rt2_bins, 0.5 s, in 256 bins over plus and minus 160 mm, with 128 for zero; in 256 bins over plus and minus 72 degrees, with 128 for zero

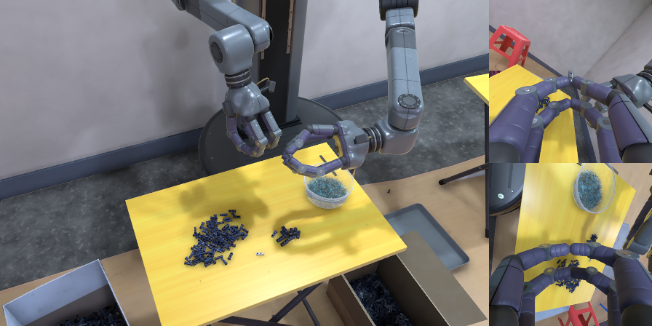R 398 -253 647, 37 12 -92, 87 30 39, 0, tips 22 -9 156, 22 8 156, -22 8 156, -22 -8 156. L 496 -214 704, -11 -99 -3, -79 6 60, 2, tips 22 11 175, 22 -11 176, -22 -6 174, -22 6 174. Camera 1151 -582 1441, -65 26 -71, 36 93 0

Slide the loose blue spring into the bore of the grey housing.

0 152 123 177 180 129 118 255 128 129 128 128 127 128 128 127 128 128 130 127 138 105 177 102 73 116 255 128 125 126 128 132 124 128 132 124 128 124 124
